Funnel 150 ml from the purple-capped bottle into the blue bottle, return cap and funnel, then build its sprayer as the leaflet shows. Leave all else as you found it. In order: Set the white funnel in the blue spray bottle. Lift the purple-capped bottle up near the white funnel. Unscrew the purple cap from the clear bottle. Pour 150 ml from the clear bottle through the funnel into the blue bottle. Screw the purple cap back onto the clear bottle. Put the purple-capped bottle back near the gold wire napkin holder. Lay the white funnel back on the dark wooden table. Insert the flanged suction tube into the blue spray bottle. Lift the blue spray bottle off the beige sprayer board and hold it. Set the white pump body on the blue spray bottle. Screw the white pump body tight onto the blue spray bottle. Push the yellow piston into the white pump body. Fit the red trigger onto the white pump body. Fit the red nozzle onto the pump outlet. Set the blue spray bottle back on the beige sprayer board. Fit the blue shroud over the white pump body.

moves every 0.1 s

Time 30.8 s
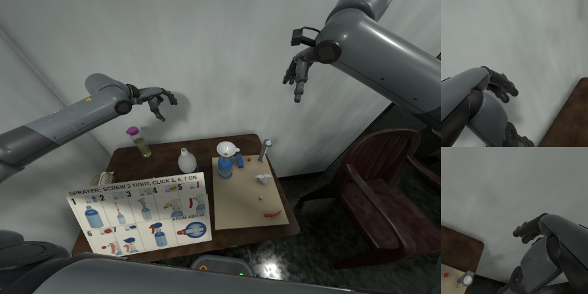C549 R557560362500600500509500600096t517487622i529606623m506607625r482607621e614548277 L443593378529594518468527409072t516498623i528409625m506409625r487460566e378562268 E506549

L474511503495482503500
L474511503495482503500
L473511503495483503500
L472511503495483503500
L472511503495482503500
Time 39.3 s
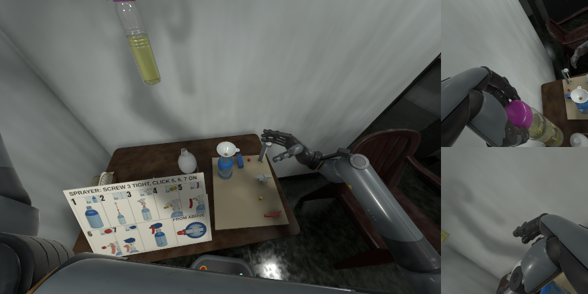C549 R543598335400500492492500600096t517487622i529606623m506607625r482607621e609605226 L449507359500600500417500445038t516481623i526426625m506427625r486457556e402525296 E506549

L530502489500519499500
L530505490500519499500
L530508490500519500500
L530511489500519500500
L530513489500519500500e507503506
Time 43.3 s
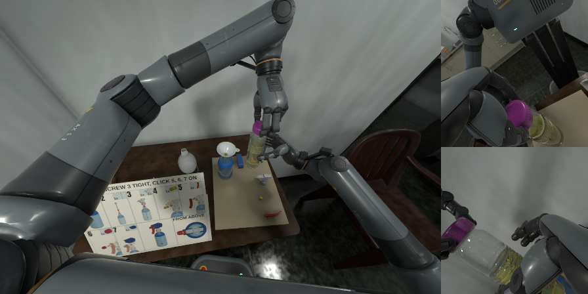C549 R530599335400501492492502600084t517497624i528597625m506599625r483598621e610605229 L529575332500600499478501598038t516481623i526426625m506427625r486457556e453546316 E506549

R472500498t500505500i500495500m500495500r500495500e506494511
R473500498499500499500t500503500i499494500m500495500r500495500e504495511
R478500498t500503500m500495500r500495500e502496510
R484500498t500504500i500495500m500495500r500495500e502497507
R491500498t500499500i499495500m500495500r500495500e502498504
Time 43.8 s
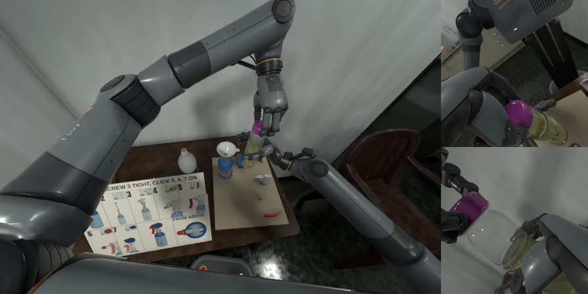C549 R519599334400501491492503600072t517502624i527589625m506591624r483591621e611602234 L529575332500600499478500598038t516481623i526426625m506427625r486457556e453545316 E506549

Ri499494500m500495500r500495500e501499502
Ri499495500m500495500r500495500
Ri499495500m500495500r500495500
Ri500495500m500495500r500495500
Ri500495500m500495500r500495500
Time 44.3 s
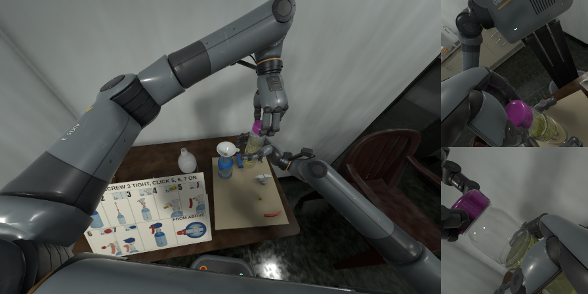C549 R518598334400501492492503600067t517499624i527581625m506584625r484583621e612602235 L529575332500600500478500598038t516481623i526426625m506427625r486457556e453545316 E506549

Ri500495500m500495500r500495500
Ri500495500m500495500r500495500
Rt500499500i500495500m500495500r500495500
Ri500495500m500495500r500495500
Ri500495500m500495500r500495500
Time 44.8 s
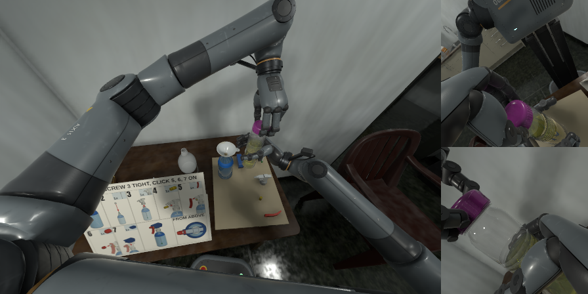C549 R518598334400501492492503600060t517498624i526574625m506576625r485576621e612602235 L529575332500600500478500598038t516481623i526426625m506427625r486457556e453545316 E506549

Ri500495500m500495500r500495500
Ri500495500m500495500r500495500
Ri500495500m500495500r500495500
Ri500495500m500495500r500495500
Ri500495500m500495500r500495500
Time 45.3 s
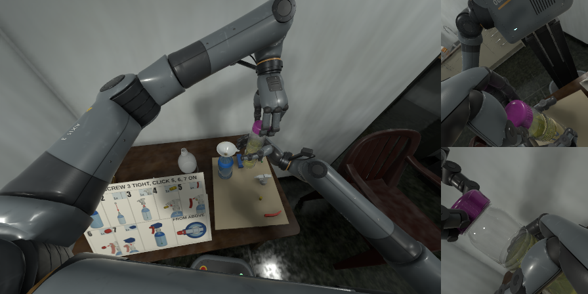C549 R518598334400501492492503600053t517498624i525566625m506569625r486568621e612602235 L529575332500600500478500598038t516481623i526426625m506427625r486457556e453545316 E506549

Ri500495500m500495500r500495500
Ri500495500m500495500r500495500
Ri500495500m500495500r500495500
Ri500495500m500495500r500495500
Ri500495500m500495500r500495500
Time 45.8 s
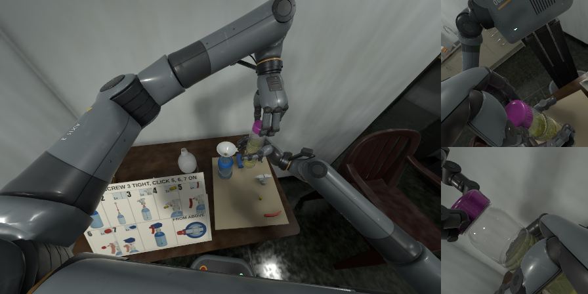C549 R518598334400501492492503600045t517498624i525559625m506561625r486561621e612602235 L529575332500600500478500598038t516481623i526426625m506427625r486457556e453545316 E506549

Ri499495500m500495500r500495500
Ri499495500m500495500r500495500
Ri499494500m500495500r500495500
Ri500497500m500495500r500495500
Rt500505500i500496498m500499499r501494500
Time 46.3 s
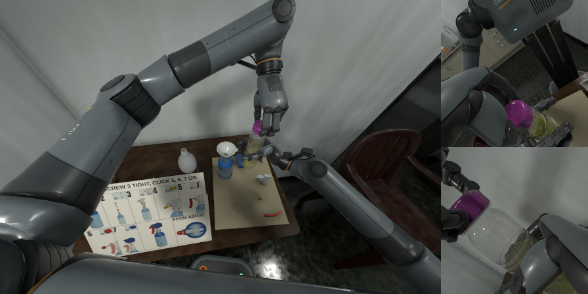C549 R518598334400501492492503600041t517497623i524555626m506554625r487553621e612602235 L529575332500600499478500598038t516481623i526426625m506427625r486457556e453545316 E506549

Rt500519501i499489495m500497497
Rt501531500i499484493m500495496
Rt501531499i499485493m500494497
Rt501527496i499484493m500491498r500498500
Rt501524495i498482493m500489499r500498500
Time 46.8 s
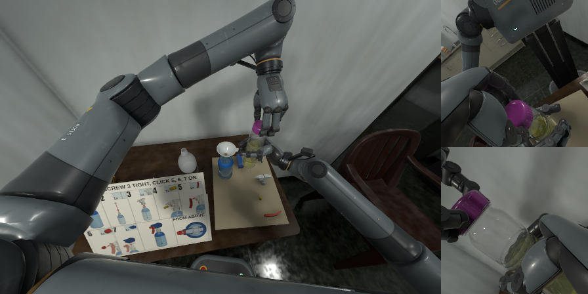C549 R518598334400501492492503600013t517518623i524550623m506546621r487549621e612602235 L529575332500600500478500598038t517481623i526426625m506427625r486457556e453545316 E506549

hold
Ri498480492r500494497
hold
Rt501519497i498476489r500496498
Rt502521497r500499500 L500498500500498499500
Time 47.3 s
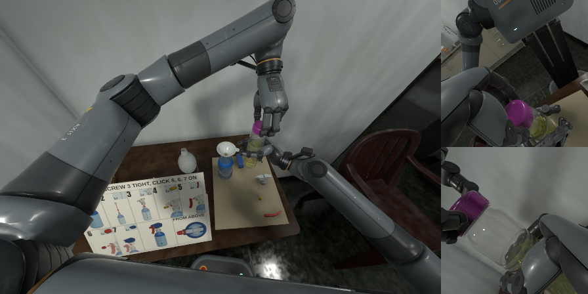C549 R518598334400502492492503600012t517517622i524553625m506539620r488544619e612602235 L529575332500600500478500597038t517481623i526426625m506427625r486457556e453545316 E506549

L500498500500489500500
L500498501500478500500
L500498501500464500500
L499498501500452499500t507470492m500518493e453499498
Ri498479491r500498499 L499498501500447499500
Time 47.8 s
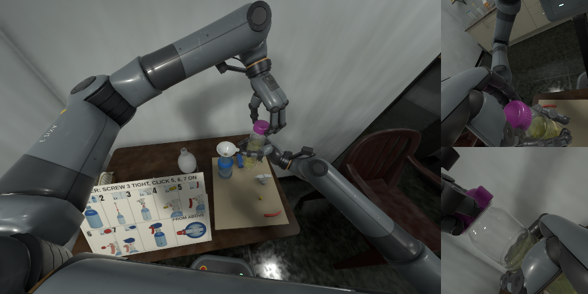C549 R518598334400501490490504599009t518519622i524551624m506539620r488545620e612602235 L529574332499600500427499568038t513481623i526426625m506426625r486457556e439546316 E506549

L499498501500446499500t511470492
L500498501500446499500e456483487
Rt500520497i498473488r500501500 L500498501500446499500
L500498501500448498500t502469491m500515494
L500498500501449498500
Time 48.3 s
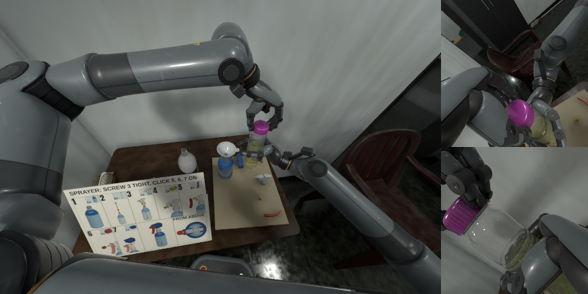C549 R518599334400502491491504600011t517518621i524553625m506539620r488544619e612602235 L529575333499600499403499478038t520482624i526426625m506428625r486457556e419538310 E506549

Rt501518498r500499500 L500498501501449499500
L500498501500448499500t500469491
L501498501500447499500
Rt501520498 L501498501501446499500
L500498501501447499500e538484506
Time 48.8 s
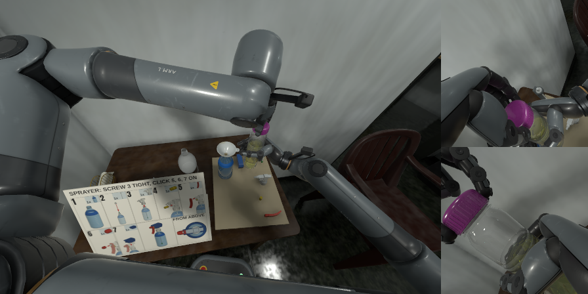C549 R518599334400502491491504600011t517518622i524553625m506539620r488544619e612602235 L529575332500600499463499407038t518482623i526426625m506428624r486457556e426529310 E506549

L499498501501448500500
L499498501501456501500
L500498501501468501500
L499499501501482501500
hold
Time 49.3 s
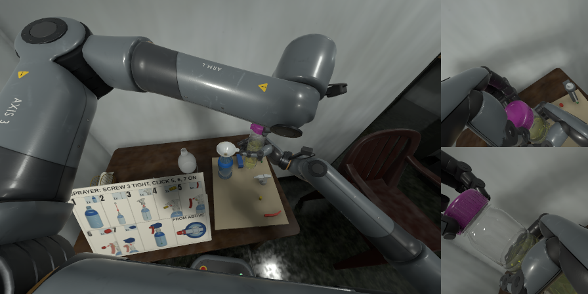C549 R518599334400502491491504600011t517517622i524553625m506539620r488544619e612602235 L529575333500600500521500402038t517482623i526427625m506428624r486457556e442524312 E506549

L498498500
L498498500500499500500
hold
L500499501t502468491
L500500501500500501500t501474494i499512497m500512496
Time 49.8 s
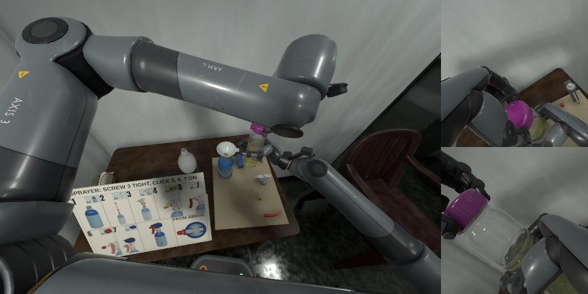C549 R518599334400502491491504600011t517517622i524553625m506539620r488544619e612602235 L529574333501600501522500402038t517482623i526427625m506428624r486457556e442524312 E506549

Lt500490499i500505500m500505499
Lt501500500i500499500m500499500
Ri498476489r500498499 Lt501501500i500498500
Lt501501500i500498500m500498500
L499499500i500497500m500497500
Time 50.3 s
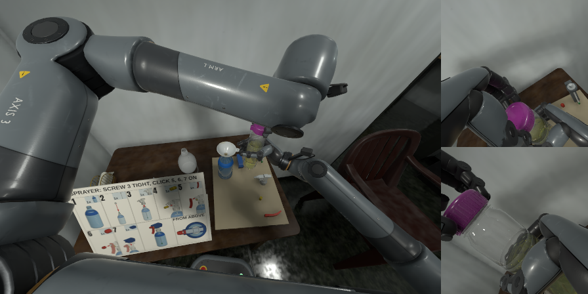C549 R518599334400501491491503600012t516517622i524553626m506539620r488544619e612602235 L529574333500600501522501402044t517487624i526425625m506427624r486457556e442524312 E506549

Lt500502499i500495500m500494500r500500501
R500499500 Lt500505499i501492500m500491500r500501505
Lr500503506
Lt500502500r500502507
Lt500499501i500499500m500498500r500501505
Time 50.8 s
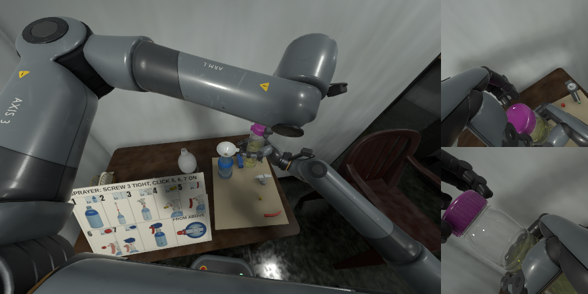C549 R518599334400501492492503600012t516517622i524553626m506539620r488544619e611602235 L529574333500600501522501402058t517492623i527417625m506418625r487460563e442524312 E506549

Lr500500504
L500500499500501500500
Rt504521498i498474488 L500497500500510500500e491497498
R500499500500500500500 L500493500500521500500r500500501
L500489500500535500500
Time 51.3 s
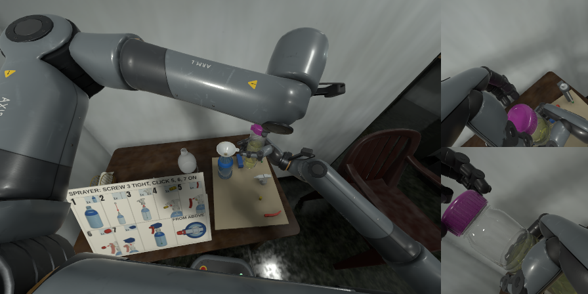C549 R518598334400501492492503600013t516517622i524555626m506539620r488544619e611602235 L529572333500600500500500400056t517490624i527417625m506417625r487459566e438524311 E506549

L499487500500546500500
L499491500500551500500e458512494
L499497500500553500500e463514493
L500500499500553500500
L501500500500553500500
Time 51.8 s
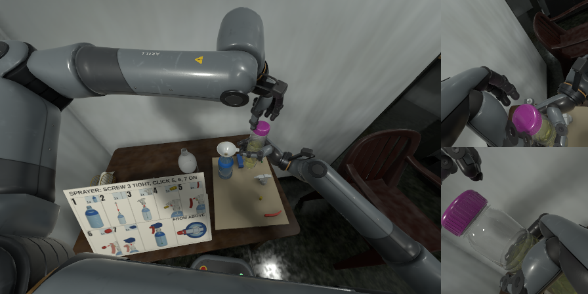C549 R518598334400501492492503600013t516517622i524554626m506539620r488544619e611603235 L529569333499600501418500442056t517490624i527417625m506417625r487459567e420530309 E506549

L501499500499553499500
L500500500499552499500
L500500499499553500500
L501500499499553500500
L502500498499553500500
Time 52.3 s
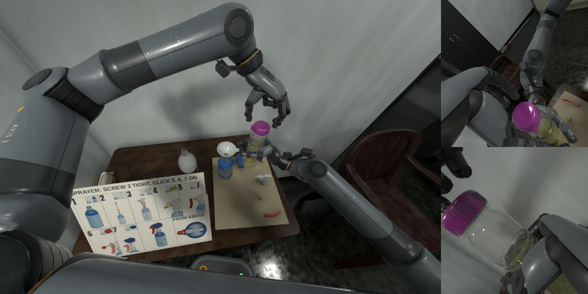C549 R518599334400501492492503600013t516517622i524554626m506539620r488544619e611602235 L529569333500600501406500535056t517490624i527417625m506417625r487459567e425541313 E506549

L501501498499553500500
L500506498499553501500e549506508
L500511498500552501500e549503504
L501512497500544501500e543502501
L500510497499532501500e531502499
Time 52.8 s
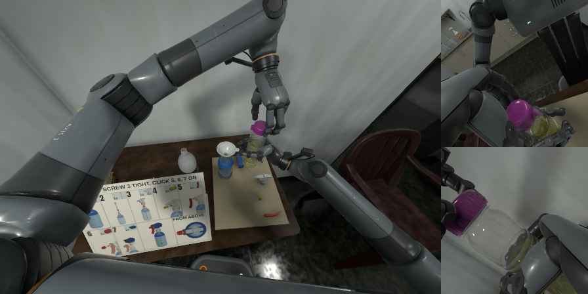C549 R518598334400501492492503600013t516517622i524553626m506539620r488544619e611602235 L529573332501600500468500595056t517490624i527417625m506417625r487459567e448545317 E506549

Rt504521498i498473487r500498498 L499506498500518501500
L499502499500507501500
hold
hold
Rr500500501 Lt499499500i500502500m500502500
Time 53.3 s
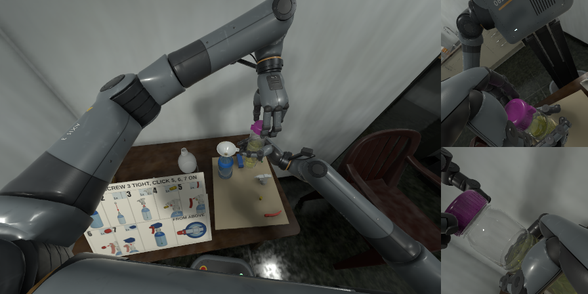C549 R518598334400501492492503600012t517517622i524552625m506539620r488542618e611602235 L529574332500600500478500598056t517490624i527417625m506417625r487459567e453545316 E506549

Lt499496500i500505500m500505500
hold
Rr500498499 Lt500496500i500505500m500505500
Lt500496500i500505500m500505500
Li500505500m500505500
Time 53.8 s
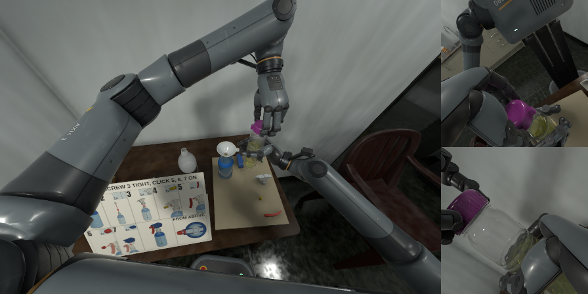C549 R518598334400501492492503600012t517517622i524552625m506539620r488543619e611602235 L529574332500600500478500598045t517485624i526423625m506424625r487459567e453545316 E506549

Lt500496500i500499500m500502500
Lt500495500m500499500
Li500498500
Lt500496499i500504499m500503499
Lt501486497i499510499m500511498r500500498
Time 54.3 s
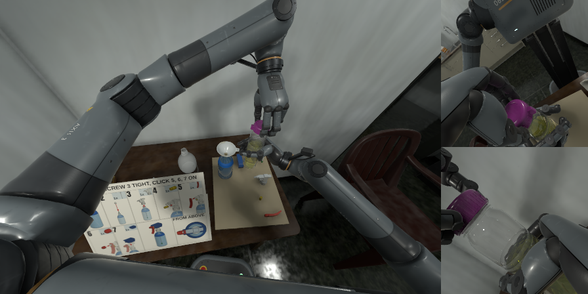C549 R518598334400501492492503600012t517517622i524552625m506539620r488543619e611602235 L529574332500600500478500598041t517481624i526423625m506424625r487459567e453545316 E506549

Lt502474493i499516497m500516495r500500497
Lt503470491i499516497m500517495
Lt503469491i499516497m500517495r500500497
L499499499500499500500i499516497r500500497e497494500
L499499499500490500500e487489500
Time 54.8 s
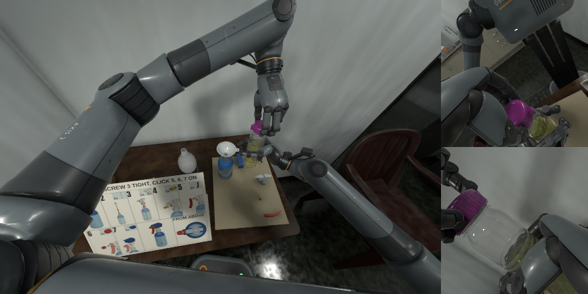C549 R518598334400501491491503600012t517517622i524552625m506539620r488543619e611602235 L529574332500600499476500597038t516480624i526425625m506426625r487459562e452545316 E506549

L499499499500478500500r500500497
L498499500500465500500
L498499500500454500500
L498499500500448499500t505470491r500499497
L499499499500447499500
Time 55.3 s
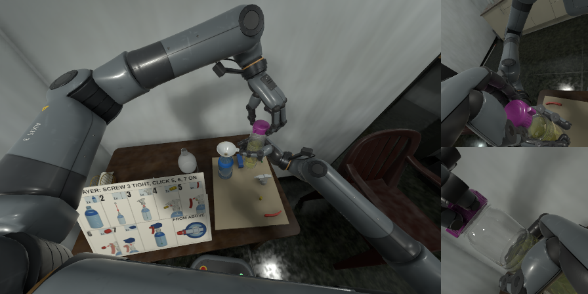C549 R518598334400501491491503600012t518517622i524552625m506539620r488543618e612602235 L529574332499600500416499554038t516480623i526425625m506426625r487459558e433543315 E506549

Rt502521498i498474487 L499499499500447499500
L500499499500447499500
L500499499500448499500m500517494r500499499e475473485
L500499499500449499500
L500499499501449499500
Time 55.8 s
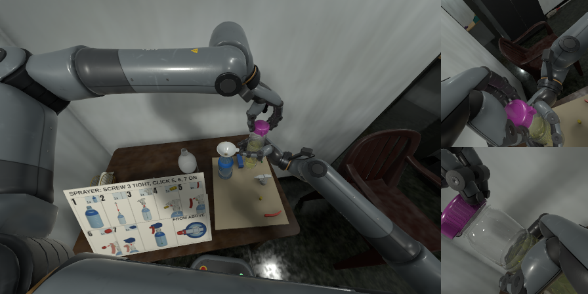C549 R518599334400501491491503600012t517516622i524551625m506539620r488542618e612602235 L529574332499600499408499462038t517480624i526425625m506426624r486458556e417532308 E506549

L501500499501449499500
L501499499500449499500
L501499499500448499500
L502499500500447500500e539482506
L502500500500448500500e546478503
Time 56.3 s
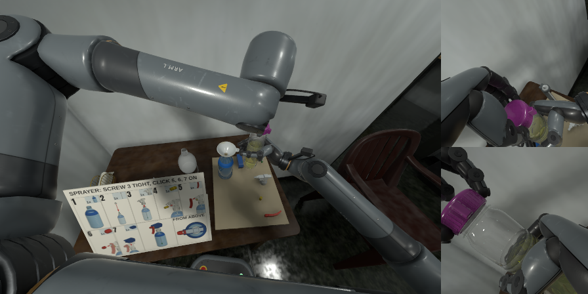C549 R518599334400501491492503600012t517516622i524551625m506539620r488542618e612602235 L529574332500600500479500402038t517480624i526425625m506426624r486457556e429524309 E506549

L501499499500455500500e542479499
L500499498500466500500
L500499499500479500500
hold
hold
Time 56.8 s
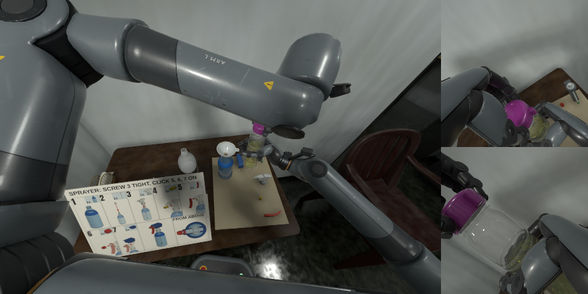C549 R518598334400501492492503600012t517516622i524551625m506539620r488542618e611602235 L529574332500600501522501402038t517480624i526425625m506426624r486457556e443518309 E506549

L499500499t502469490m500516495
Lt502472492i499514497m500514496
Lt501487498i500507499m500507499
Lt501500500i500499500m500501500
Lt500501500m500499500
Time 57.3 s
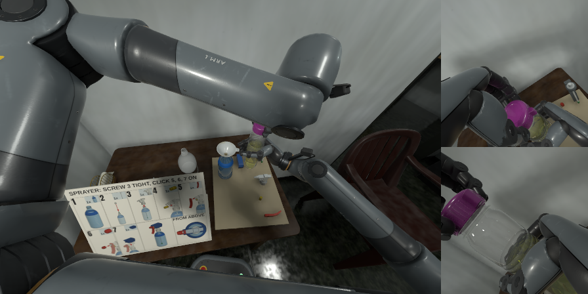C549 R518599334400501492492503600012t517516622i524551625m506539620r488543618e611602235 L529574332500600501522501402041t517482624i526424625m506426624r486457556e443518309 E506549

Lt500501500i500498500m500498500
Ri498474487r500498499 Lt500501500i500498500m500498500
Lt500503500i500496500m500496500
Lt500509499i501491500m500491500r500501504
Lt500507500i501494500m500493500r500502506
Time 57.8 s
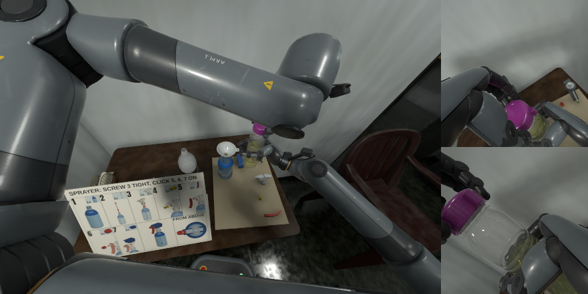C549 R518598334400501492492503600013t517516622i524553625m506539620r488542618e611602235 L529574331500600500522500402053t517488624i527418625m506419624r487458558e443518309 E506549

Lt500504500i500497500m500496500r500503507
Lr500501506
L500497500500508500500t500499500i500501500r500500504
L500493500500519500500r500499503
L499490500500532500500r500500502e470502497
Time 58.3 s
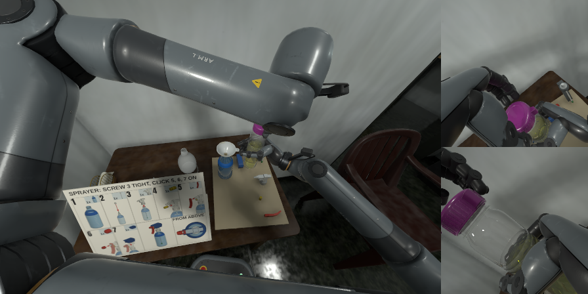C549 R518598334400501492492503600013t517516622i524552625m506539620r488542618e611603235 L529572332500600500502500400056t517490624i527417625m506417624r487460566e439518309 E506549

L498487500500544500500e460506495
L498490500500551500500e457512494
L498495500500553500500
L499499500500552500500
L500500500500551500500
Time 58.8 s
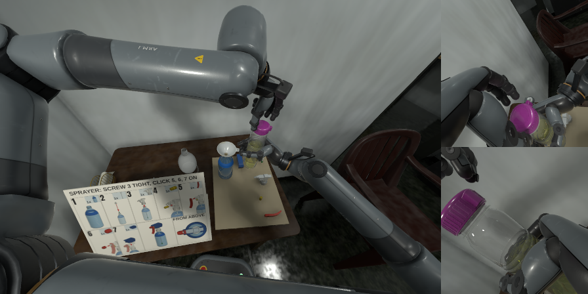C549 R518598334400501492492503600012t517516622i524552625m506539620r488542618e612602235 L529569331499600500421499439056t517490624i527417625m506417624r487460567e420525307 E506549

L500500501500550499500
L500500501499550499500
L500500501499551500500
L501500500499552500500
L501500500499553500500e533519515
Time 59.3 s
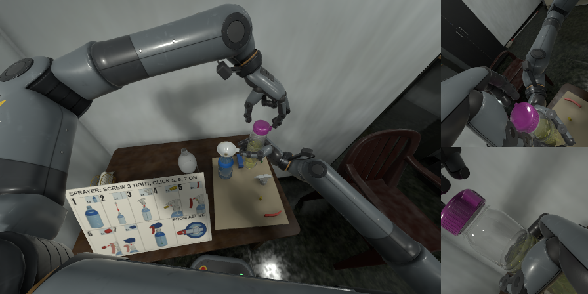C549 R518598334400501492492503600012t517516622i524552625m506539620r488542618e612602235 L529569332500600501404500528056t517490624i527417625m506417624r487460567e423537311 E506549

L501500499499553500500
L501503499499553500500
L501509499500553501500
L501512499500548501500e549505504
L501511498499537501500e537501500
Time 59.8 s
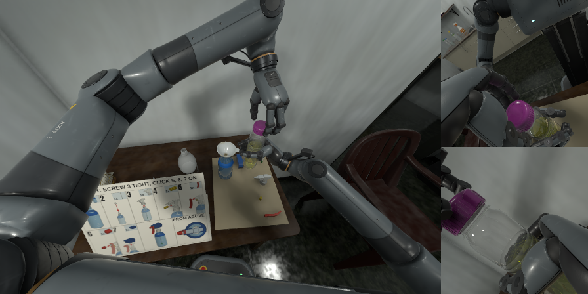C549 R518599334400501492492503600012t517516622i524552625m506539620r488542618e611603234 L529573332501600500464500593056t517490624i527417625m506417624r487460567e446543316 E506549

R500499499 L500507498499523501500
L500503498500510501500
hold
hold
L499500500500500500500
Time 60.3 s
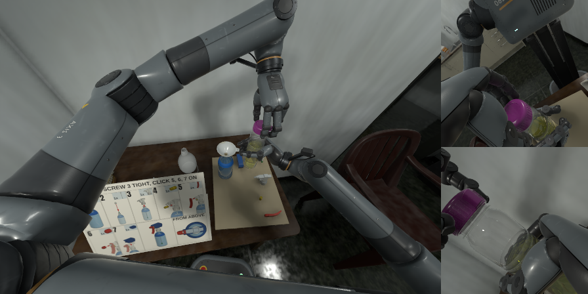C549 R518598334400501492492503600012t517516622i524551625m506539620r488542618e611602235 L529574332500600500478500598056t517490624i527417625m506417624r487460567e452543316 E506549

L500500500
hold
Lt500495500i500505500m500505500
hold
Li500505500m500505500
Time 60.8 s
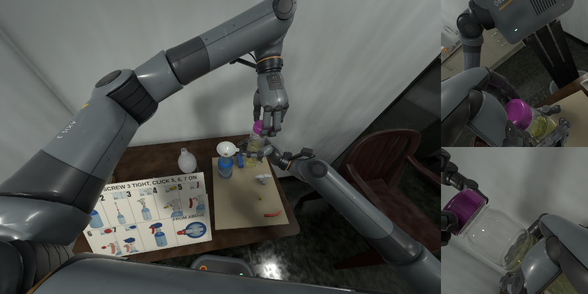C549 R518598334400501492492503600012t517516622i524551625m506539620r488542618e611602235 L529574332500600500478500598049t517486624i526421625m506421624r487460567e452543316 E506549

Lt500496500i500505500m500505500
Lt500496500i499505500m500505500
Li500501500m500505500
Lt500496500m500499500
Lt500496499i500504499m500502499
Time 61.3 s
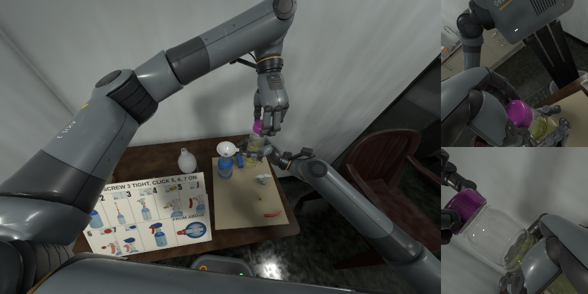C549 R518598334400501491491503600012t517516622i524551625m506539620r488542618e611602235 L529574332500600500478500598042t517482624i526423625m506423625r487460567e452543316 E506549

Lt501484497i499511498m500508498r500500498
Lt502474493i499516497m500515496r500500497
Lt502471492i499517497m500516496
L499499499t503470491i499518496m500516495r500500497
L499499498500495500500r500500497
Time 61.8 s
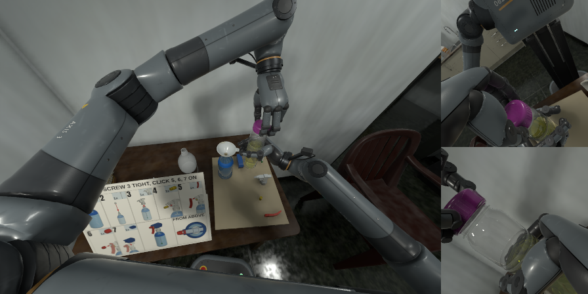C549 R518598334400501491491503600012t517516622i524551625m506539620r488542618e611602235 L529574332500600500477500597038t516480623i526426625m506426624r487460563e452543316 E506549

L499499499500485500500
L499499499500471500500r500500497
L499499500500459500500e458498498
L499499500500452500500
L499499499500449499500r500499497
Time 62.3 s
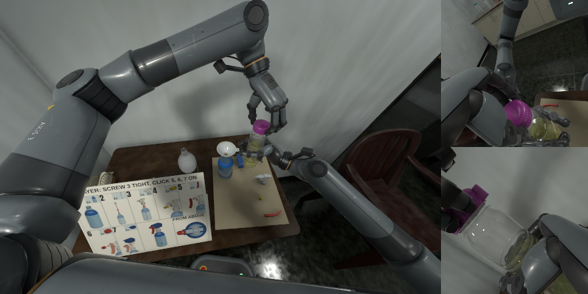C549 R518598334400501491491503600012t517516622i524551625m506539620r488542618e612602235 L529574332499600500422499563038t516480623i526425625m506425624r487460560e436543315 E506549

L499499499500448499500e452488487
L499499499500449499500
L500499499500450499500
L500499499500450499500r500499499e478474485
L500499499500451499500
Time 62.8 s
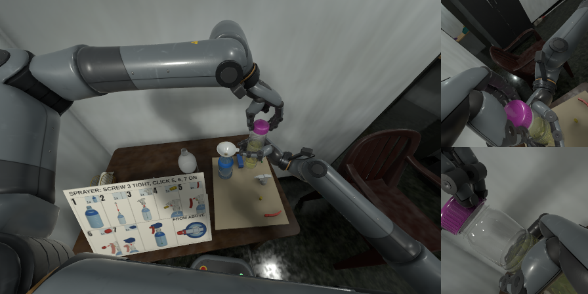C549 R518599334400501491491503600012t517516622i524551625m506539620r488542618e612602235 L529574331499600499403499474038t516480623i526425625m506425624r487458557e418533308 E506549

L501499499501452499500
L501500499501455499500
L501500500500464499500
L500498500500475500500
L500495500500488500500
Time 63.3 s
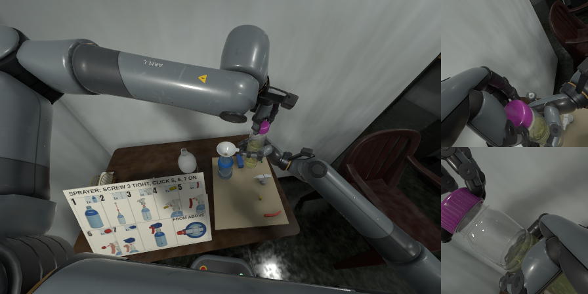C549 R518599334400501492492503600012t517516622i524551625m506539620r488542618e611602235 L529573331500600500439500421038t517480623i526426625m506426624r487458556e421526307 E506549

L500490499
L499485499
L499484499e501490496
L500486499
L501491499
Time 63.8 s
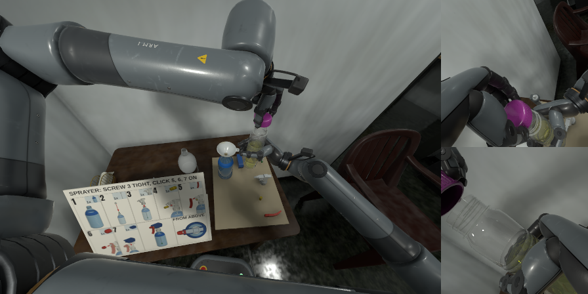C549 R518598334400501492492503600012t517516622i524551625m506539620r488542618e611602235 L529566331501600500439500421038t517480623i526426625m506426624r487458556e421522306 E506549

L500495500
hold
hold
L500500499
hold
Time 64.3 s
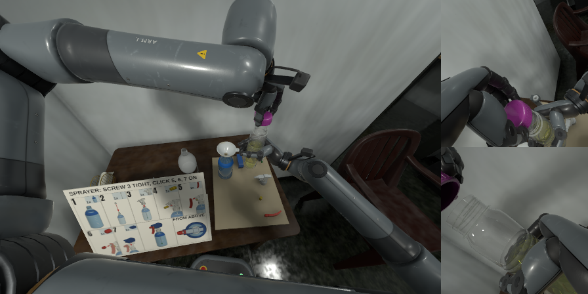C549 R518599334400501492492503600012t517516622i524551625m506539620r488542618e611602235 L529566331500600500439500421038t517480623i526426625m506426624r487458556e422522306 E506549

hold
hold
L500500499
hold
Lt504470491r500499500
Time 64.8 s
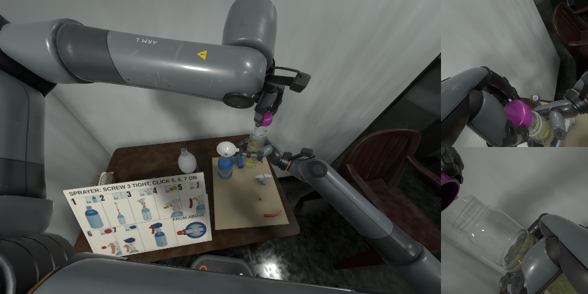C549 R518598334400501492492503600012t517516622i524551625m506539620r488542618e611602235 L529566331500600500439500421038t517480623i526426625m506426624r487458556e422522306 E506549

hold
R500500500
R502502505501499499500
R505504512503497497500
R506502519506493494500
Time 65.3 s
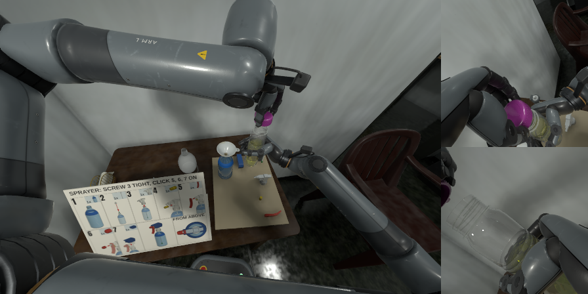C549 R520600337401504489488500599012t517516622i524550625m506538620r488542618e610604237 L529566331500600500439500421038t517480623i526425625m506426624r486457556e422522306 E506549

R504499524509490491500
R500495527510488490500
R497493527510487490500
R494491527510488489500
R491490526511488489500
